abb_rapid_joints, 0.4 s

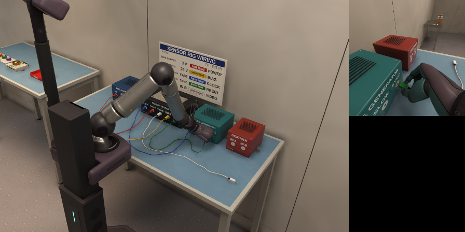R joints 41 50 21 108 42 -36 13, 579 -263 58, 59 7 -80, 12 -99 0, 1, tips 16 35 124, 16 57 125, 7 45 63, -10 43 57, -22 41 52. Torso joints 759. Base. Camera -702 -936 1077, 69 49 -53, 60 -80 3
MoveAbsJ [41.5,49.7,21.2,107.6,42.3,-36.2,13.0], vmax, fine, tool0;
g_MoveTo 1.3;
Set_thumb [15.5,34.7,123.7];
Set_index [15.9,57.3,125.4];
Set_middle [6.6,44.7,63.5];
Set_ring [-10.2,43.0,56.6];
Set_little [-22.1,41.3,51.8];
Set_torso [758.9];
Set_base [0.0,0.0,0.0];

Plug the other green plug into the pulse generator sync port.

MoveAbsJ [40.1,50.3,21.0,105.6,43.2,-35.0,11.6], vmax, fine, tool0;
g_MoveTo 0.0;
Set_thumb [20.3,64.5,110.1];
Set_index [22.4,26.8,109.9];
Set_middle [6.6,44.7,62.9];
Set_ring [-10.3,43.2,56.3];
Set_little [-22.0,41.3,50.7];
Set_base [-0.1,-0.1,0.0];
